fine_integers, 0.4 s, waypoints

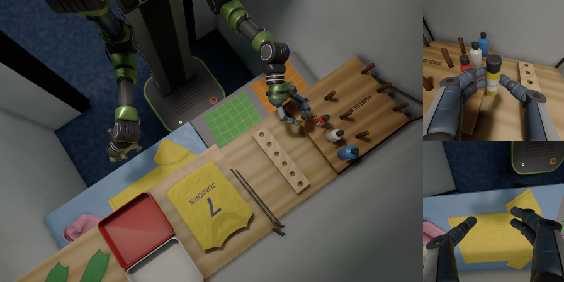R 320 -420 202, 0 0 -100, 0 100 0, 60, tips 0 -39 145, 12 38 146, -12 38 146. L 622 163 435, 92 17 -36, 18 -98 0, 18, tips 0 17 145, 12 -18 146, -12 -18 147. Base. Camera 664 -231 1376, -16 10 -98, 57 82 0
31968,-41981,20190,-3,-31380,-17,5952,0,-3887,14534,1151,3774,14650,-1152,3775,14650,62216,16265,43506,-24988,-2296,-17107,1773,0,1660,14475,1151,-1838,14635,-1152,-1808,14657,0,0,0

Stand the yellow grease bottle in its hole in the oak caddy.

32010,-41971,20184,-2,-31386,-7,5986,0,-3915,14536,1151,3748,14661,-1151,3748,14661,60026,23225,41948,-24960,-2384,-17063,275,0,218,13939,1152,-754,14255,-1152,-420,14159,-5,0,0
